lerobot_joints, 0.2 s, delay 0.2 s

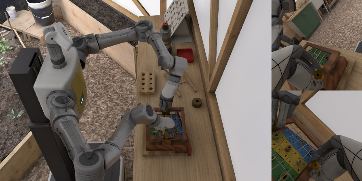R joints 75 82 -79 139 53 -60 72, 561 -238 137, -1 0 -100, 97 25 -1, 20, tips 16 34 134, 26 70 135, 7 70 136, -11 46 60. L joints 87 38 -71 96 120 -65 -48, 570 -48 138, 1 0 -100, 48 88 1, 19, tips 16 -34 134, 26 -70 135, 6 -68 135, -11 -46 61. Torso joints 645. Base. Camera 517 -1117 1268, -7 73 -69, 100 3 -7
{"right_j1.pos": 74.7, "right_j2.pos": 82.4, "right_j3.pos": -79.1, "right_j4.pos": 138.6, "right_j5.pos": 52.9, "right_j6.pos": -60.2, "right_j7.pos": 71.6, "right_grip.pos": 19, "right_thumb_x.pos": 15.9, "right_thumb_y.pos": 34.3, "right_thumb_z.pos": 133.8, "right_index_x.pos": 26.2, "right_index_y.pos": 70.3, "right_index_z.pos": 135.1, "right_middle_x.pos": 7.1, "right_middle_y.pos": 69.8, "right_middle_z.pos": 135.5, "right_ring_x.pos": -10.8, "right_ring_y.pos": 45.9, "right_ring_z.pos": 60.4, "left_j1.pos": 87.5, "left_j2.pos": 38.1, "left_j3.pos": -70.6, "left_j4.pos": 96.4, "left_j5.pos": 120.0, "left_j6.pos": -65.5, "left_j7.pos": -48.5, "left_grip.pos": 18, "left_thumb_x.pos": 15.9, "left_thumb_y.pos": -34.2, "left_thumb_z.pos": 133.5, "left_index_x.pos": 26.0, "left_index_y.pos": -69.9, "left_index_z.pos": 135.4, "left_middle_x.pos": 6.2, "left_middle_y.pos": -68.0, "left_middle_z.pos": 135.2, "left_ring_x.pos": -11.3, "left_ring_y.pos": -45.7, "left_ring_z.pos": 60.8, "t1.pos": 645.2, "forward.pos": 0.0, "left.pos": 0.0, "turn_left.pos": 0.0}

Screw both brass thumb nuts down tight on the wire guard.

{"right_j1.pos": 78.4, "right_j2.pos": 69.0, "right_j3.pos": -78.5, "right_j4.pos": 139.4, "right_j5.pos": 55.4, "right_j6.pos": -97.9, "right_j7.pos": 118.7, "right_grip.pos": 4, "right_thumb_x.pos": 16.8, "right_thumb_y.pos": 49.7, "right_thumb_z.pos": 129.9, "right_index_x.pos": 24.5, "right_index_y.pos": 61.0, "right_index_z.pos": 132.5, "right_middle_x.pos": 6.7, "right_middle_y.pos": 60.6, "right_middle_z.pos": 132.2, "right_ring_x.pos": -10.7, "right_ring_y.pos": 45.6, "right_ring_z.pos": 60.2, "left_j1.pos": 90.1, "left_j2.pos": 23.8, "left_j3.pos": -67.4, "left_j4.pos": 75.3, "left_j5.pos": 127.4, "left_j6.pos": -98.3, "left_j7.pos": -91.2, "left_grip.pos": 4, "left_thumb_x.pos": 16.5, "left_thumb_y.pos": -47.9, "left_thumb_z.pos": 129.3, "left_index_x.pos": 24.7, "left_index_y.pos": -60.6, "left_index_z.pos": 132.5, "left_middle_x.pos": 6.8, "left_middle_y.pos": -60.0, "left_middle_z.pos": 132.3, "left_ring_x.pos": -11.4, "left_ring_y.pos": -45.5, "left_ring_z.pos": 60.9, "t1.pos": 645.9, "forward.pos": -0.1, "left.pos": 0.0, "turn_left.pos": 0.0}
